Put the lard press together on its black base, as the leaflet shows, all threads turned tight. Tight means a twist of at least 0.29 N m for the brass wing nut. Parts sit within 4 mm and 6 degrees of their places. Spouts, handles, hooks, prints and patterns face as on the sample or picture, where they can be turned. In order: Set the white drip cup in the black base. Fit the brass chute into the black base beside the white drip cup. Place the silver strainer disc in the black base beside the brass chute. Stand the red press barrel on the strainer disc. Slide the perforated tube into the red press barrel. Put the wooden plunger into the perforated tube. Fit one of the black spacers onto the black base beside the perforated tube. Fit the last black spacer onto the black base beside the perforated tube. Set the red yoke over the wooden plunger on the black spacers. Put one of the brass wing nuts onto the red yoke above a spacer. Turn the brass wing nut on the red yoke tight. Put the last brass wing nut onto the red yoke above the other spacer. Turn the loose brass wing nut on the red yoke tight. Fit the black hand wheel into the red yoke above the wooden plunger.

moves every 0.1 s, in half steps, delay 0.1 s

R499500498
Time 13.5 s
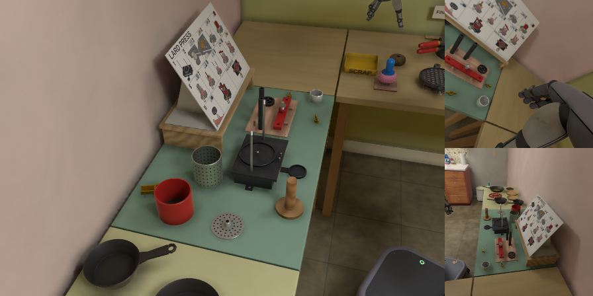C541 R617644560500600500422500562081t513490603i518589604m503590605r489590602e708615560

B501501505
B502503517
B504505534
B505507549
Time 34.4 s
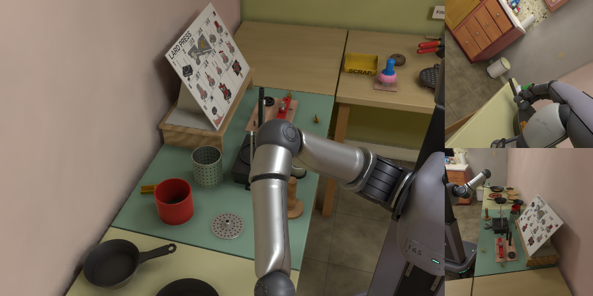C541 R502701310486594470481468407058t513504605i520574605m505575605r491534555e522637412

R374484566488504503500e524466508
R385486592499500498500e524468511
R400488615512500493500e523470514
R413490635522502486500e526468515
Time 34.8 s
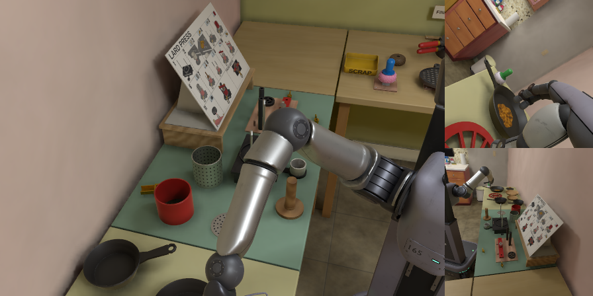C541 R480699324486593467480465409058t513504605i520574605m505575605r491534555e527631414

R428488647530508484500e527468513
R441486653536512482500e528470511
R452484649538516481500e525474510
R465482636536518482500e521480508
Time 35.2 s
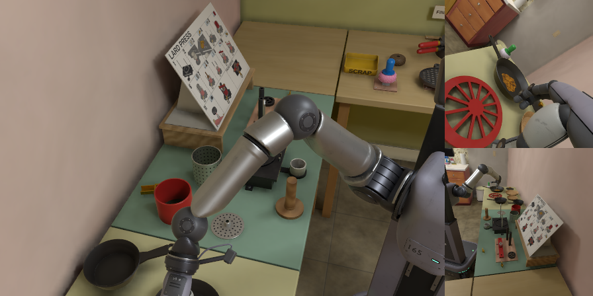C541 R468697351495599486472485405058t513504605i520574605m505575605r491534555e531626417

R476482615531518485500e518484505
R487484584521516489500e514488503
R493490549515510493500e508494502
R498494520e503498501
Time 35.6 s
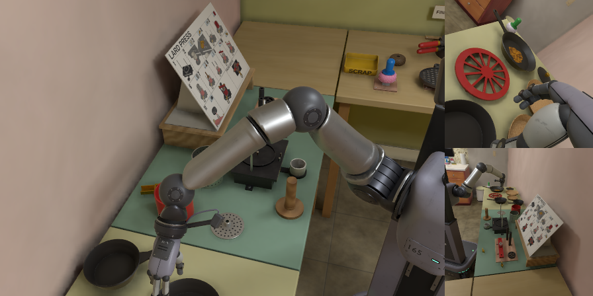C541 R465694369502600501462502407058t513504605i520574605m505575605r491534555e534623418

R500498504e501500497
hold
hold
hold
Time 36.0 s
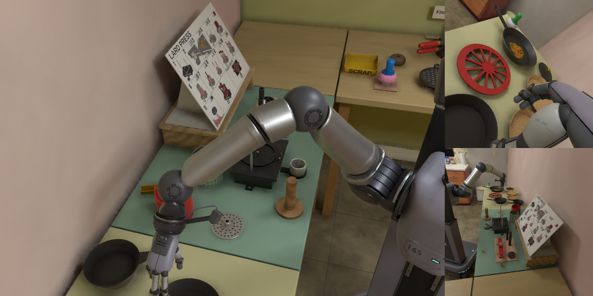C541 R465694369502600503462503408058t513504605i520574605m505575605r491534555e534623417

R496500519498514501500t500505500i500495500m500495500
R490502540499530503500
R486502556499540503500i500495500m500495500
R485502562499544503500t500504500i500495500m500495500
R483504563498546504500t500504500i500495500m500495500
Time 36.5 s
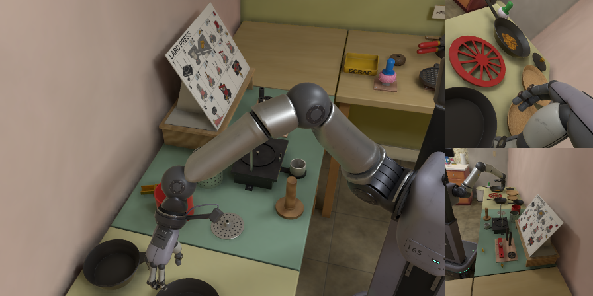C541 R462695376502600502447502416048t513509605i520569605m505569605r491534555e537621419

R483504563498546504500t500504500
R483504563498546504500t500505500
R483504563499546503500t499502500
R483504563499546503500
